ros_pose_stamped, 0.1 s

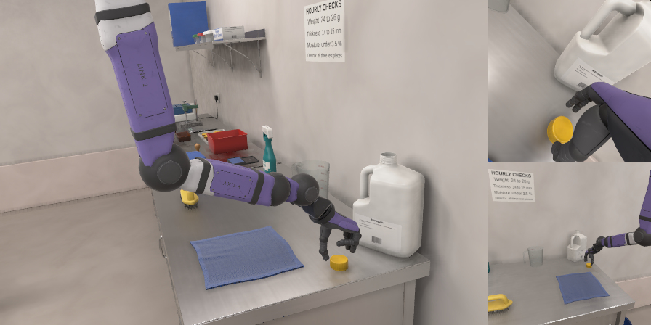R 443 65 41, 0 0 -100, 99 14 -1, 64, tips 15 8 122, 24 87 123, 6 87 123, -9 31 78, -18 33 70. Base. Camera -23 -741 579, 26 92 -29, 95 -30 -8
pose: {position: {x: 0.4431, y: 0.0652, z: 0.0411}, orientation: {x: -0.654, y: -0.756, z: 0.002, w: 0.001}}
gripper: {position: 0.0640}
thumb: {thumb_x: 0.0149, thumb_y: 0.0078, thumb_z: 0.1222}
index: {index_x: 0.0242, index_y: 0.0868, index_z: 0.1229}
middle: {middle_x: 0.0061, middle_y: 0.0867, middle_z: 0.1228}
ring: {ring_x: -0.0086, ring_y: 0.0311, ring_z: 0.0780}
little: {little_x: -0.0185, little_y: 0.0325, little_z: 0.0699}
base: {forward: 0.0000, left: 0.0000, turn_left: 0.000}

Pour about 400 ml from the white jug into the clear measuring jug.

pose: {position: {x: 0.4470, y: 0.0628, z: 0.0631}, orientation: {x: -0.667, y: -0.745, z: -0.019, w: -0.002}}
gripper: {position: 0.0678}
thumb: {thumb_x: 0.0149, thumb_y: 0.0048, thumb_z: 0.1222}
index: {index_x: 0.0232, index_y: 0.0898, index_z: 0.1229}
middle: {middle_x: 0.0061, middle_y: 0.0897, middle_z: 0.1228}
ring: {ring_x: -0.0090, ring_y: 0.0307, ring_z: 0.0771}
little: {little_x: -0.0181, little_y: 0.0327, little_z: 0.0703}
base: {forward: 0.0000, left: -0.0001, turn_left: 0.000}
